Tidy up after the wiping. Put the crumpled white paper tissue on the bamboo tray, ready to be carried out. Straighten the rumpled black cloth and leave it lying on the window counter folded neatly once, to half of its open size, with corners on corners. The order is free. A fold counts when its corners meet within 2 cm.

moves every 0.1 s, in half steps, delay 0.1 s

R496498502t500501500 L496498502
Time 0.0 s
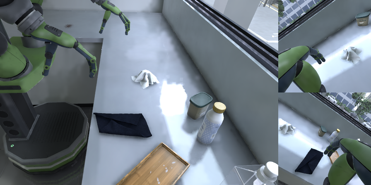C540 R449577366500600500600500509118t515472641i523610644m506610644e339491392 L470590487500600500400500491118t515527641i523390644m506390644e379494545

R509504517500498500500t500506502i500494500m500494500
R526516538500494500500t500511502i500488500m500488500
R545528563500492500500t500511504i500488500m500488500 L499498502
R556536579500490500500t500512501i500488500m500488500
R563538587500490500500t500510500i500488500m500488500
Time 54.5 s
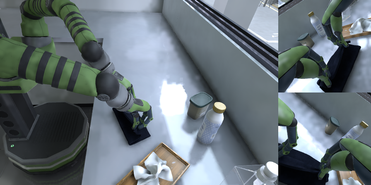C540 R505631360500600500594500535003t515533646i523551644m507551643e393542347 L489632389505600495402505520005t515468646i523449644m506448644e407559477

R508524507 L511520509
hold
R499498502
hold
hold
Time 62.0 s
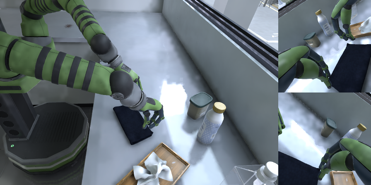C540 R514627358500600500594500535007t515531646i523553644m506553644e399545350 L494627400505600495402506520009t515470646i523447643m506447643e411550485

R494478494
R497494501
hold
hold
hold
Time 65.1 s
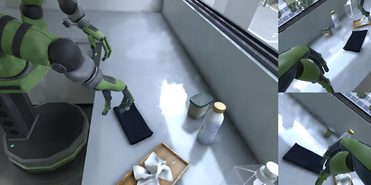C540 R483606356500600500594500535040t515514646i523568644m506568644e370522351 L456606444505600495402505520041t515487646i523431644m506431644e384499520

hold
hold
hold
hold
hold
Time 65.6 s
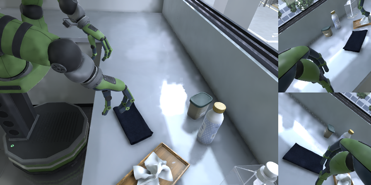C540 R483606356500600500594500535040t515514646i523568644m506568644e370522351 L456606443505600495402506520041t515487646i523431644m506431644e384499520

done
